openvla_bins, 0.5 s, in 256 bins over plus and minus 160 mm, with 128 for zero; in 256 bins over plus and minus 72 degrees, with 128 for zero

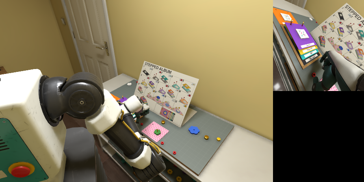R 23 166 1008, 9 83 55, 31 -55 77, 34, tips 15 13 111, 15 81 112, 6 44 74, -10 41 65, -22 40 59. Base. Camera 1558, -8 -83 -56

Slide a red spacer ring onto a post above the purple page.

134 135 120 128 125 126 92 128 128 128 128 128 128 128 128 128 128 128 128 129 128 129 128 128 128
